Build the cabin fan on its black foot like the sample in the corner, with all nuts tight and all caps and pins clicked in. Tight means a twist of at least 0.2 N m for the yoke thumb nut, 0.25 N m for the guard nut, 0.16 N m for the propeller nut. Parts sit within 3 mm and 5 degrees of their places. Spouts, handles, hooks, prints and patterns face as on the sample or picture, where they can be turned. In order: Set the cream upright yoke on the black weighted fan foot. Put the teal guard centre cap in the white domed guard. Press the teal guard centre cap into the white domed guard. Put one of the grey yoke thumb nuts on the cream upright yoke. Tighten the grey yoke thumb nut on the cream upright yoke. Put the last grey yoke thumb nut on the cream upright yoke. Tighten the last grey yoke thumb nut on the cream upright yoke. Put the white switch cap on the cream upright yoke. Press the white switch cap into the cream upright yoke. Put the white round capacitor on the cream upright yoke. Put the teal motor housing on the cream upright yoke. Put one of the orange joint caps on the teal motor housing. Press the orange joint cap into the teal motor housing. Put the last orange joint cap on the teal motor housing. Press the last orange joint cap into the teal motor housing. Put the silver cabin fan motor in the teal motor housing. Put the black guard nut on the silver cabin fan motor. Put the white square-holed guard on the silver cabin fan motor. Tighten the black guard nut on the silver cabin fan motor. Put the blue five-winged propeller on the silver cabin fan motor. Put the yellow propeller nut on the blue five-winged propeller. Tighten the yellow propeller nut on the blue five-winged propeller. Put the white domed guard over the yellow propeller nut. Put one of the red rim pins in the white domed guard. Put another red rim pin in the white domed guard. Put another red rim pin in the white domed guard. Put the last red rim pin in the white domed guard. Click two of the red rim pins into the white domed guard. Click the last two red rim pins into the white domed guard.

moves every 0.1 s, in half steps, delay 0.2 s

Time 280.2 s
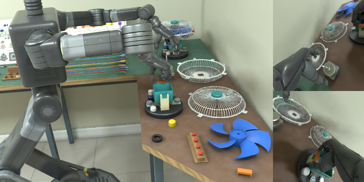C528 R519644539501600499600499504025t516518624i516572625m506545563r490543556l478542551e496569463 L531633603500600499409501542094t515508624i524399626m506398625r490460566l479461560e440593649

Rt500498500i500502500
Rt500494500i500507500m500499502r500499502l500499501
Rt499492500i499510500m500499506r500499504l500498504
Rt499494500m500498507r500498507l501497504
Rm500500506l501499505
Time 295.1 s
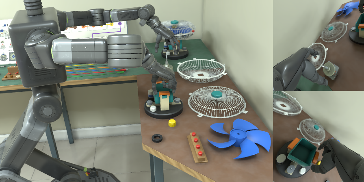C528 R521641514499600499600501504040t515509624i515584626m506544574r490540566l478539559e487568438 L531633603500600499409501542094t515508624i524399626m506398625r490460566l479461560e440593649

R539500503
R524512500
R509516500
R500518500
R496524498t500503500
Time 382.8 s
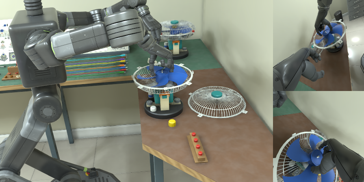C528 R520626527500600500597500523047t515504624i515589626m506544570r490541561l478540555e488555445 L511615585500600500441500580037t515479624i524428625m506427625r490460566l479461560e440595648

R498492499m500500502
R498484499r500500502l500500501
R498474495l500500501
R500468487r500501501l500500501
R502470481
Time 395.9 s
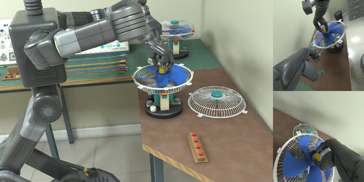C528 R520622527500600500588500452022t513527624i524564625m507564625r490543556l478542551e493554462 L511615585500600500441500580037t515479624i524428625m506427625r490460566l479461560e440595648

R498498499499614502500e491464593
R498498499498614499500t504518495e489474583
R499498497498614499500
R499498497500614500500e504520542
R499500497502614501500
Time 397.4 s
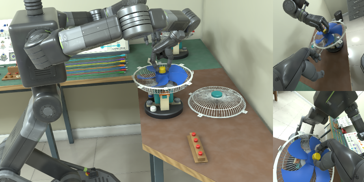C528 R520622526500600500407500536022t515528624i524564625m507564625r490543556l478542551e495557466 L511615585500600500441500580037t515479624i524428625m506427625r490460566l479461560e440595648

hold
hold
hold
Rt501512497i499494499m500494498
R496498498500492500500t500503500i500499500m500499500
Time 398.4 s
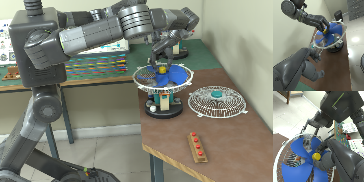C528 R520622526501600500401501489026t516525624i524566625m506566626r490543556l478542551e496558476 L511615585500600500441500580037t515479624i524428625m506427625r490460566l479461560e440595648

R498498499500384500500t500498500
R496498498500388500500i500502500m500503500r500499502l500499501
R496498498500388500500t499500500r500500504l500500503e490470513
R498498499501386498500i500501500r500499504l500499503
R498498499500388500500r500497504l501497504
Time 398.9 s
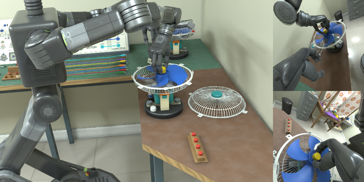C528 R520622527500600500459500409033t516523624i524570625m506571626r490543558l478541552e494553485 L511615585500600500441500580037t515479624i524428625m506427625r490460566l479461560e440595648

R499498497500388500500r500497504l501498504
R499498497500386500500r500498504l501499504e490468455
R499498497500386500500r500500502
R499498497500386500500r500500502l500500502
R499498497500388500500
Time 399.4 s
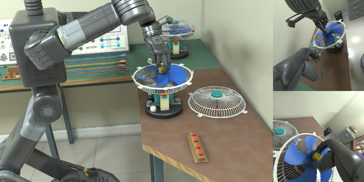C528 R520622527500600500557500418033t515523624i524570625m506571626r490540564l479539558e491545476 L511615585500600500441500580037t515479624i524428625m506427625r490460566l479461560e440595648

R499496497501388498500r500500502e484496404
R498498499503386499500
R496498498502386501500
R497498496500392500500e472522400
R499498497500396500500
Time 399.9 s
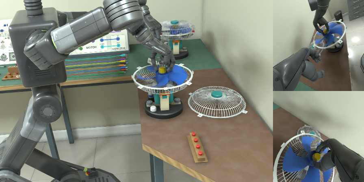C528 R519622527499600500600501507033t515523624i524570625m506571626r490540566l478539560e486546451 L511615585500600500441500580037t515479624i524428625m506427625r490460566l479461560e440595648

R501498498502408501500e475512441
R501498498502422501500
R500496500502432501500
R500498500503446499500
R502498501501472498500
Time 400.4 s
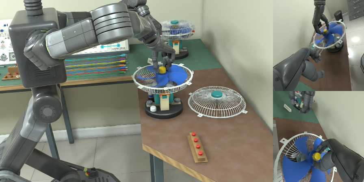C528 R519622526499600499565501576033t515523624i524570625m506571626r490540566l478539560e481550436 L511615585500600500441500580037t515479624i524428625m506427625r490460566l479461560e440595648

hold
R498498499500500500500
hold
Rt500503500i500497500m500496500
R496496500t500505500i500495500m500494500
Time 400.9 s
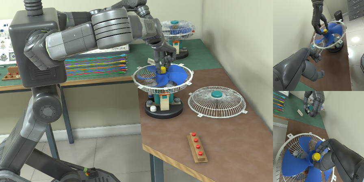C528 R520622526500600500555500583033t515523624i524570625m506571626r490540566l478539560e481552435 L511615585500600500441500580037t515479624i524428625m506427625r490460566l479461560e440595648

Rt500505500i500495500m500494499
Rt500505500i500495500m500494499
R498496499500504500500t500501499i500499499m500498499
R496498498500528500500t500508498i499496499m500496499r500501499l500500499e503502504
R496498498498552499500t501516496i499493498m500493497r500500497l501500497e510514507
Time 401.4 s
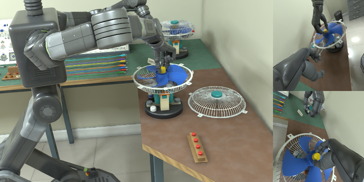C528 R520622526500600500556500583024t515526625i524566626m506565626r490540566l478539560e480552435 L511615585500600500441500580037t515479624i524428625m506427625r490460566l479461560e440595648

R497498501500566500500t502519494i498491497m500491496e518528513
R498498499500580500500t503517495m500490496r500500497l501501497e526526530
R498498499500598500500t503518495i498490497m499489496r500500497l501501497
R499498502500610500500r500500497
R499498502500614500500r500500497l500500498
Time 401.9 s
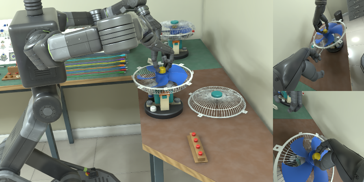C528 R519622526499600500594501534021t515528624i523565625m506565625r490540562l479540555e486555441 L511615585500600500441500580037t515479624i524428625m506427625r490460566l479461560e440595648

R498498499498614499500r500500497l500500498
R498498499498614499500
R498498499498614499500i499491498m500491497r500501498l500501498e515486604
R496498498499614502500e500468602
R496498498499616502500e494470597
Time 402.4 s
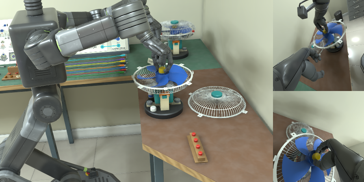C528 R520622527500600500578500437021t515528624i523564625m506564625r491540558l479540552e493552467 L511615585500600500441500580037t515479624i524428625m506427625r490460566l479461560e440595648

R498498499500616500500m500490496r499501499l500501499e492480582
R498498499500614500500
R499498497500614500500
R499498497500614500500r500502499e509532524
R499498497500612500500
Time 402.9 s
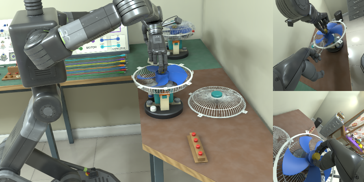C528 R519622527500600500485500401021t515528624i524565626m506564626r490541557l478542551e493551485 L511615585500600500441500580037t515479624i524428625m506427625r490460566l479461560e440595648

R497498496500612500500
R497498496500614500500
R499498497500614500500e506514463
R497498496500614500500
R497498496500612500500
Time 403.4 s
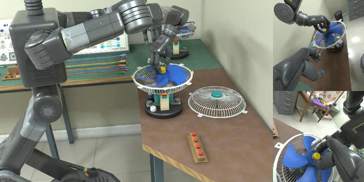C528 R519622527500600500407500462021t515528624i524565625m506564626r490543556l478542551e496557482 L511615585500600500441500580037t515479624i524428625m506427625r490460566l479461560e440595648

R497498496500612500500
R497498496502586501500
R496498498502542501500
hold
hold
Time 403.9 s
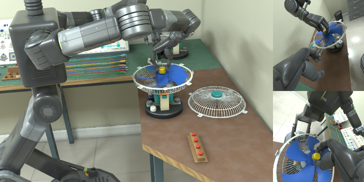C528 R520622526499600500408499540021t514528624i524564625m506564626r490543556l478542551e494556465 L511615585500600500441500580037t515479624i524428625m506427625r490460566l479461560e440595648

hold
Rt503513496i499494498m500493497
R496498498501492498500t501504499i500498499m500498499
R496498498501454498500t500499500i500501500m500501500
R498498499500412500500t500499500i500502500m500502500
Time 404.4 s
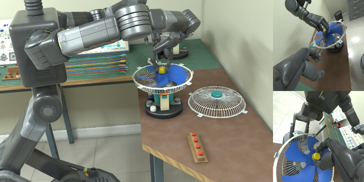C528 R519622527500600500408500538022t515527624i524565625m506564626r490543556l478542551e494556465 L511615585500600500441500580037t515479624i524428625m506427625r490460566l479461560e440595648

R498500499500390500500t499499500i500502500m500502500
R497498501500386500500t499498500i500503500m500502500
R497498501498386499500t499496500i500505500m500505500r500499502l500499501
R498498499498386499500t500496500r500498504l500499503
R497498496498386499500t500499500i500502500r500499503l500498506e491476529
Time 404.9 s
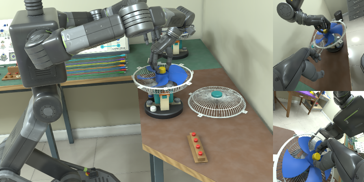C528 R519622527500600501414500450030t514524624i524569625m506569626r490543556l478541551e496558482 L511615585500600500441500580037t515479624i524428625m506427625r490460566l479461560e440595648

R497498496500386500500r500499506
R498496499500386500500l500500502
R500498500501386498500m500499500r500499505l501500502e483450490
R499498497501386498500r500500502e479442479
R497498496500386500500r500500502
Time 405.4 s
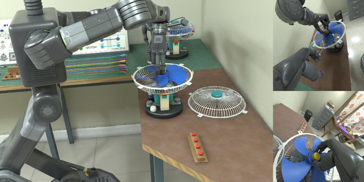C528 R520622527500600500499500400033t515523624i524571625m506571626r490540564l478540557e493549484 L511615585500600500441500580037t515479624i524428625m506427625r490460566l479461560e440595648

R497498496499388502500l500500502
R499496497500388500500
R499498497500388500500
R498498499500386500500
R498498499500386500500
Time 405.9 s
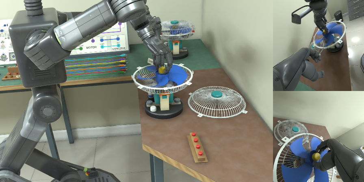C528 R519622527500600500585500447033t515523624i524571625m506570626r490540566l478539559e489542468 L511615585500600500441500580037t515479624i524428625m506427625r490460566l479461560e440595648

R499496497502388501500
R499498497502390501500
R499498497503396499500e473528412
R499500497503408499500
R501498498502422501500
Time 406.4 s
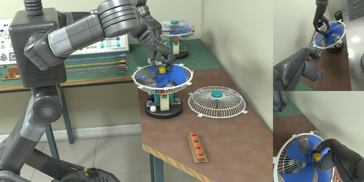C528 R519622526500600499590501543033t515523624i524571625m506570626r490540566l478539559e483548442 L511615585500600500441500580037t515479624i524428625m506427625r490460566l479461560e440595648

R500500500500430500500
R500498500500446500500
R500498500500472500500
R500496500
hold
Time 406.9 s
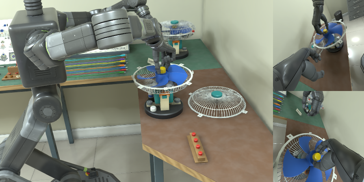C528 R519622526500600500555501583033t515523624i524571625m506570626r490540566l478539559e481552435 L511615585500600500441500580037t515479624i524428625m506427625r490460566l479461560e440595648

hold
Rt500503500i500497500m500496500
Rt500505500i500495500m500494500
Rt500505500i500495500m500494500
Rt500505500i500495500m500494499
Rt501500500i500495500m500499499
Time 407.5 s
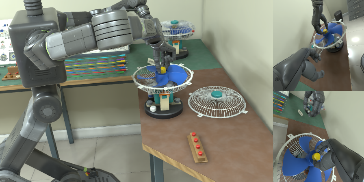C528 R519622526500600500555501584026t515526625i524567625m506566626r490540566l478539559e481552435 L511615585500600500441500580037t515479624i524428625m506427625r490460566l479461560e440595648

Rt501504499i499498500m500497499
Rt501511497i499496499m500494498r500500498l500500499
Rt501518495i498493498m500491497r500500497l501500497
Rt501514496i499494498m500493497r500500497
Rr500500497l501501497
R498498499501504498500r500500497
R496498498500528500500r500500497l500500498e502504501
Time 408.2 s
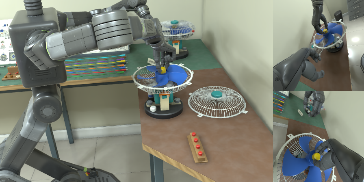C528 R519622526500600499555501584022t515528624i524565626m506564626r490540563l479539557e481552435 L511615585500600500441500580037t515479624i524428625m506427625r490460566l479461560e440595648

R496498498500554500500r500500497l500500498e509518504
R498498499500570500500e517522515
R500498500500582500500t502514496i499493498m500491497r500501497l500501498
R499498502500596500500t502515496l500501498
R497498501500606500500
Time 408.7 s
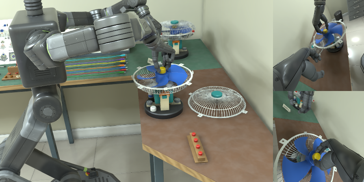C528 R519622526499600500583501556022t514528624i524565625m506565626r490540559l479540553e484555438 L511615585500600500441500580037t515479624i524428625m506427625r490460566l479461560e440595648

R497498501500610500500t502516496i499492498r499501499l500501499
R498498499498614499500t502518495i498491497m499490496l500501499e528480609
R498498499498614499500r500501499
R498498499498614499500r500501499
R496498498499616502500e507492596
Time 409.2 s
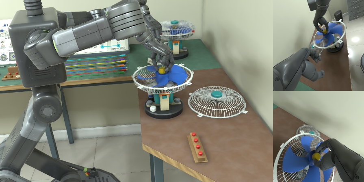C528 R519622526500600500593500464021t514528624i524564625m507565626r490542557l478542551e492551462 L511615585500600500441500580037t515479624i524428625m506427625r490460566l479461560e440595648

R496498498499616502500e493470594
R498496499500614500500
R498496499498612499500e502514556
R497498496500612500500
R497498496500614500500
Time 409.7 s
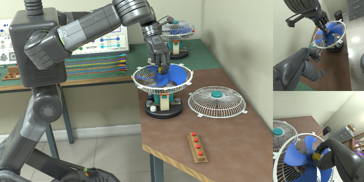C528 R519622527500600500516500401021t514528624i524564625m506564625r490543556l478542551e493550483 L511615585500600500441500580037t515479624i524428625m506427625r490460566l479461560e440595648

R497498496500612500500
R496498498500614500500
R496498498500614500500e506518478
R499498497500612500500
R499498497500614500500t504518495i499492498
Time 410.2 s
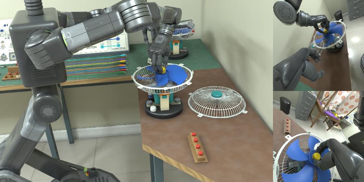C528 R519622527500600500423500436021t514528624i524564625m506564625r490543556l478542551e495557483 L511615585500600500441500580037t515479624i524428625m506427625r490460566l479461560e440595648

R497498496500614500500
R496496498500614500500
R496496498500584500500
R496496498502540501500
hold
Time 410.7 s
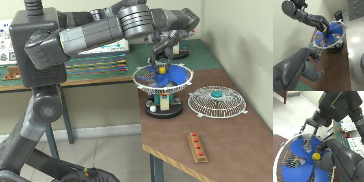C528 R519622527500600499405500531021t515528624i524564625m506564625r490543556l478542551e495557466 L511615585500600500441500580037t515479624i524428625m506427625r490460566l479461560e440595648

hold
hold
hold
hold
hold
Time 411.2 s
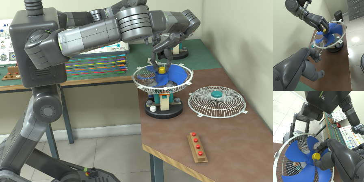C528 R519622526500600500408500540021t515528624i524564625m506564625r490543556l478542551e494557464 L511615585500600500441500580037t515479624i524428625m506427625r490460566l479461560e440595648

R496496498
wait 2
Rt501513497i499494498m500493498
R496496498500492500500t500504499i500498499m500498499
R496496498500454500500t500499500i500501500m500501500
R498498499500412500500t500499500i500502500m500501500
R499498502500392500500t500499500i500502500m500502500
R497498501500386500500t500498500i500503500m500502500
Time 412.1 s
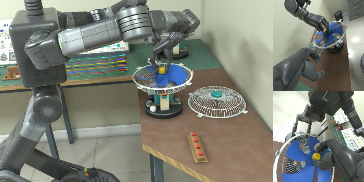C528 R519622526500600500402500518025t515526625i524565625m506566626r490543556l478542551e496559471 L511615585500600500441500580037t515479624i524428625m506427625r490460566l479461560e440595648

R498498499499386497500t500496499i500504500m500505499r500499502l500499501
R496498498499386497500t500497500r500499504l500498503e493482543
R496498498500386500500t500499500l501498506
R499498497500386500500m500501500r500499506l500499504
R499498497500386500500l500500502e485454504
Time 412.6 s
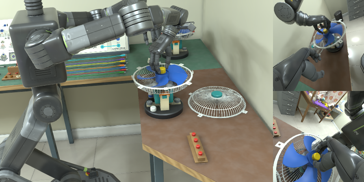C528 R519622527500600500433501426033t515522624i524570625m506571625r490541559l478541553e495556484 L511615585500600500441500580037t515479624i524428625m506427625r490460566l479461560e440595648

R499496497500388500500r500499505l500500502e481444493
R499498497500386500500r500500502
R498498499500388500500r500500502
R496498498500386500500l501500501
R499498497500388500500
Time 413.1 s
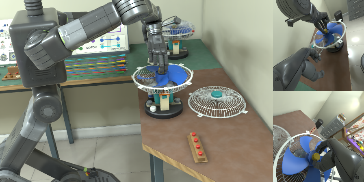C528 R519622526500600500530500405033t515522624i524570625m506571625r490540565l478540558e492546479 L511615585500600500441500580037t515479624i524428625m506427625r490460566l479461560e440595648

R499498497500388500500l500500501
R499498497500388500500l500499501
R499498497503386499500
R497498496502388501500
R497498496500390500500e473526399
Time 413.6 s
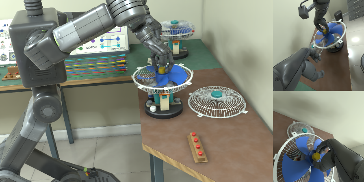C528 R519622527499600499597500476033t515522624i524570625m506571625r490540566l478539559e488545456 L511615585500600500441500580037t515479624i524428625m506427625r490460566l479461560e440595648

R499498497501396498500
R500498500502408501500
R500498500502422501500e482514458
R501498498502428501500
R501498498503446499500
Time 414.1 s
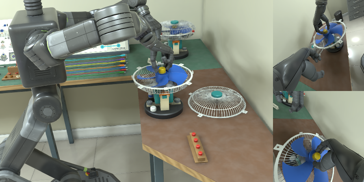C528 R519622526500600499578501563033t515522624i524570625m506571625r490540566l478539559e481551437 L511615585500600500441500580037t515479624i524428625m506427625r490460566l479461560e440595648

R500498500
R500498500500494500500
hold
R497498501
hold
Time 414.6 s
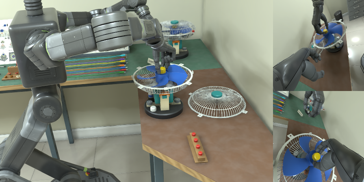C528 R519622526500600500555500584033t515522624i524570625m506571625r490540566l478539559e481553434 L511615585500600500441500580037t515479624i524428625m506427625r490460566l479461560e440595648

hold
hold
R497500501
hold
hold
hold
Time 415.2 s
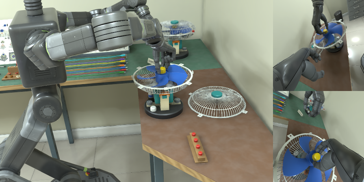C528 R519622526500600500555500584033t515522624i524570625m506571625r490540566l478539559e481553435 L511615585500600500441500580037t515479624i524428625m506427625r490460566l479461560e440595648

Rt500503500i500497500m500497500
Rt500505500i500495500m500496500
Rt500505500m500496500
Rt500504500i500495500m500496500
Rt500499500i500495500m500496500
Rt500504499i499498499m500499499
Rt501512497i499496498m500497498r500500498l500501498
R498498499t502519495i498494498m500494498r500500497l501500497
Rt502518495i499492498m500493498r500500497l501501497
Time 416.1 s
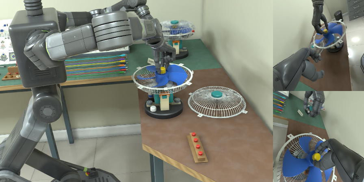C528 R519622527500600500555500583023t515527624i524565625m506566625r490540566l478539559e481553435 L511615585500600500441500580037t515479624i524428625m506427625r490460566l479461560e440595648

Ri499491498m500492498r500500497l501501498
R498498499500506500500t501517495i499490497m499491497r500500497l501500498
R498498499498532499500r500500497l500500498e505510503
R497498501498556499500r500500497l500500498e513524506
R500498500500570500500e517522515
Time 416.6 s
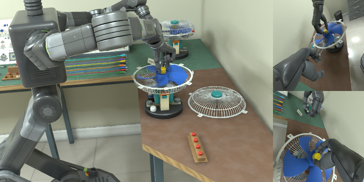C528 R519622526500600500562501578021t515529624i524564625m506566625r490540561l479540555e481553435 L511615585500600500441500580037t515479624i524428625m506427625r490460566l479461560e440595648

R500498500500584500500i498492498m500492497r500501497l500501498
R498498499500596500500
R497498501500606500500
R498498499500612500500r499501499l500501499
R498498499498614499500
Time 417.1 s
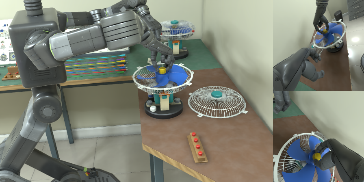C528 R519622527499600500599501512021t515529624i524564625m506566625r490541557l479541552e488554446 L511615585500600500441500580037t515479624i524428625m506427625r490460566l479461560e440595648

R498498499498614499500e523490606
R498498499498614499500r500501499e515490600
R497498496497614501500e503480597
R497498496499614502500e496478589
R496498498500614500500e495490575
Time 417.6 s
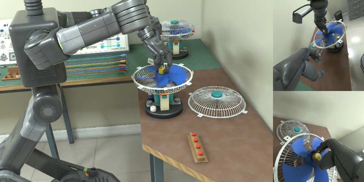C528 R519622527500600500561500421021t515529624i524564625m506566625r490542556l478542551e493550473 L511615585500600500441500580037t515479624i524428625m506427625r490460566l479461560e440595648

R496498498500614500500
R496498498500612500500e505524536
R497498496500612500500
R496498498500612500500
R496498498500614500500
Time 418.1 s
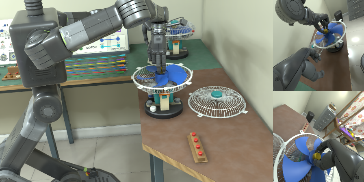C528 R519622527500600500464500407021t515529624i524564625m506566625r490542556l478542551e494553486 L511615585500600500441500580037t515479624i524428625m506427625r490460566l479461560e440595648

R496498498500614500500e508520479
R497498496500614500500
R497498496501614498500
R496498498503614499500
R496496498502612501500
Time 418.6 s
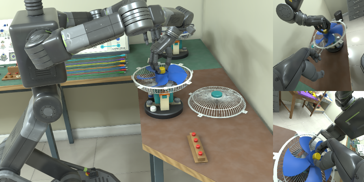C528 R519622527500600499401500484021t515529624i524564625m506566625r490542556l478542551e496558478 L511615585500600500441500580037t515479624i524428625m506427625r490460566l479461560e440595648

R498496499501580503500
R498496499500536500500
hold
hold
hold
